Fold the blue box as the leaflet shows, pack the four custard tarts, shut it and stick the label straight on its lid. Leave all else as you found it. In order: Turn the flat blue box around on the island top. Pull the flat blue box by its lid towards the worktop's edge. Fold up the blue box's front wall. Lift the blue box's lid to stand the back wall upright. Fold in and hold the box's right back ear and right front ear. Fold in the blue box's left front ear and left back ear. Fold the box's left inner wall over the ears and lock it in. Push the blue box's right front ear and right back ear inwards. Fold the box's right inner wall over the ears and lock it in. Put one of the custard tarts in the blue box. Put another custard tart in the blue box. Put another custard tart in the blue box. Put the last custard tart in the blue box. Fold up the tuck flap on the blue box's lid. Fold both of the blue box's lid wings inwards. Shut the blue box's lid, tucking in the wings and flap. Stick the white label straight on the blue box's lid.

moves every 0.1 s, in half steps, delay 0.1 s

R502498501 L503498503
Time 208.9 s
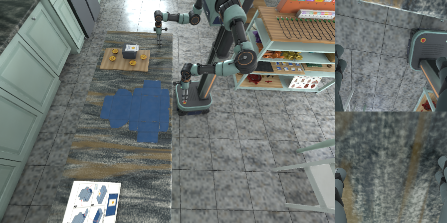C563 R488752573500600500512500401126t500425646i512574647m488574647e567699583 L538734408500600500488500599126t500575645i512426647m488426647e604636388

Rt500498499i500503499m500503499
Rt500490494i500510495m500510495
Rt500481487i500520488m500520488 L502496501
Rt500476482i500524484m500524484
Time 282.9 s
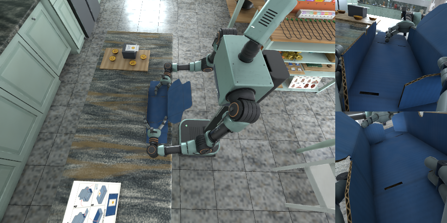C563 R501749415483519403405523522095t500448646i512555647m488565646e587720465 L487742357502507600599489499126t500577644i512426647m488427647e562717306

R501498578t500507500i500493500m500484502 Lt500495503
R502500589t500514499i500488500m500478502 Lt500494503
R499498589500500500500t500514499i500489500m500483501 Lt500492504
R490496579503496505500t500490500i500506500m500501500
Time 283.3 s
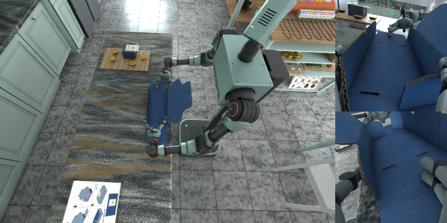C563 R501749431484520403405525521075t500456646i512547647m488550647e586716475 L487742358502507600599488499126t500579644i512426647m488426647e563717306

R482496564506488511500t500483499m500507499 Lt500491504
R473498537508482518500t500484499 Lt500491504m500503501
R464498514512478523500t500495499 Lt500490504
R462498501516474524500
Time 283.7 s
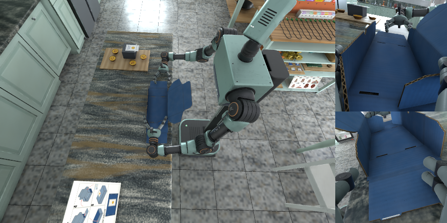C563 R497748443491524403402514513093t500443645i512554647m488554647e578712481 L487742358502507600599488499126t500578645i512426647m488425646e562717306

R464498498514476523500 Lt500489503
R479498500509486513500
Lt500490503
R500500500
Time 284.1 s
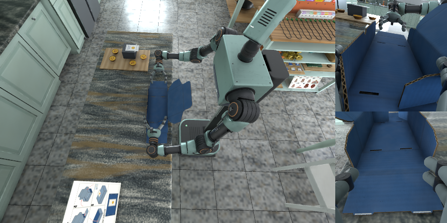C563 R491748443500531405400501500093t500444645i512554647m488555646e565710478 L487742358502507600599488499126t500575645i512426647m488426646e562717306

R500500500500500500500
Lm500504501
Lt500492504
hold
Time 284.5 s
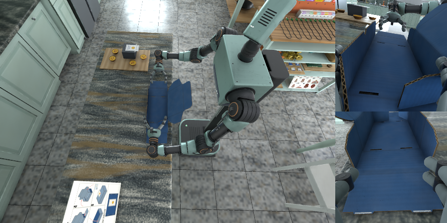C563 R491748443500531405400501500093t500444645i512554647m488555646e565710478 L487742358502507600599488499126t500575645i512426647m488426646e563717306

hold
R501498498
R503498497 Lt500490504
hold
R500500500
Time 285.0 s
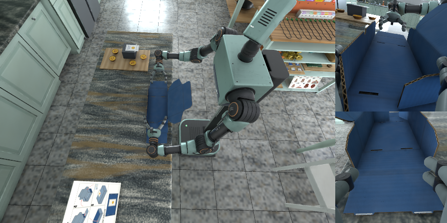C563 R491748443500531405400501500093t500444645i512554647m488555646e565710478 L488742358502507600599488499126t500576645i512426647m488426646e562717306

Lm500503502
R500500500 Lt500490504
hold
Lm500504502
L504516501t500489504
Lm500505502
L504516501
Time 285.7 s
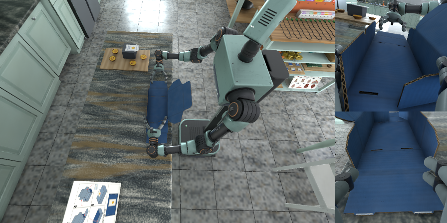C563 R491748443500531405400501500093t500444645i512554647m488555646e565710478 L488742357502507600599488499126t500575646i512426647m488425646e563717306

L504516501499498507500
hold
Lt500491503m500506502
hold
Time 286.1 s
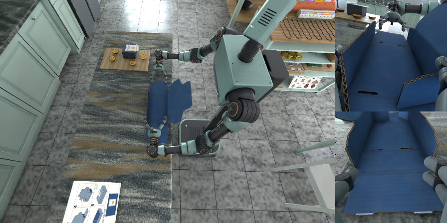C563 R491748443500531405400501500093t500444645i512554647m488555646e565710478 L488742357502507600599487499126t500574646i512426647m488425647e563717306

Lt500492503
L504518501
hold
L506516502t500493503m500504501
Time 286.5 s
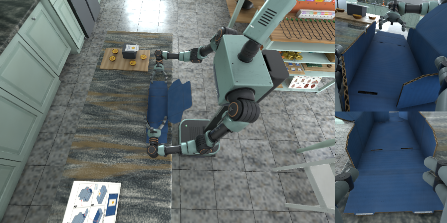C563 R491748443500531405400501500093t500444645i512554647m488555646e565710478 L488742357502507600599487499126t500574646i512426647m488427647e563717306

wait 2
Lt500493502
hold
L506516502500498506500t500494502
Lm500503501
Lt500496502
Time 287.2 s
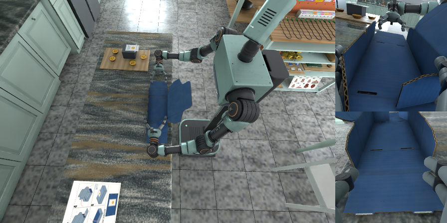C563 R491748443500531405400501500093t500444645i512554647m488555646e565710478 L488742357503507600599487498126t500573646i512426647m488427646e563717306

L507516501
hold
Lt500496502m500503502
hold
Lt500499500i500494497m500493497
Lm500489494
Lt500499500m500489493
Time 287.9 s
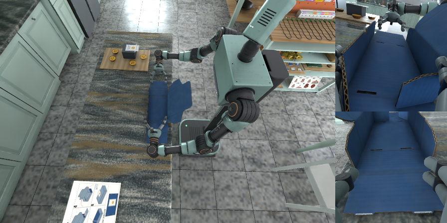C563 R491748443500531405400501500093t500444645i512554647m488555646e565710478 L488742357502507600599487498126t500575646i512424646m488423645e563717306

Li500497499m500490493
Li500498499m500494496
Lm500500501
Li500500501m500503503
